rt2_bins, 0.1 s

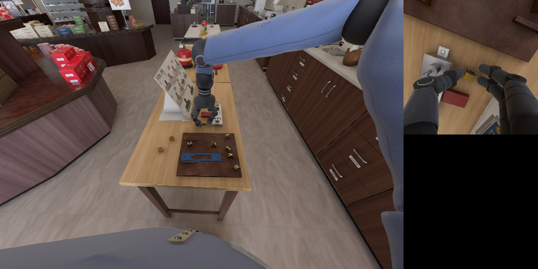R 686 170 853, -1 -1 -100, -53 85 0, 32, tips 0 -28 176, 15 26 178, -15 26 178. Camera 133 21 1369, 65 19 -74, 28 -96 0

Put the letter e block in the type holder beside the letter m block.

0 128 128 126 128 128 128 202 128 128 128 128 128 128 128 128 128
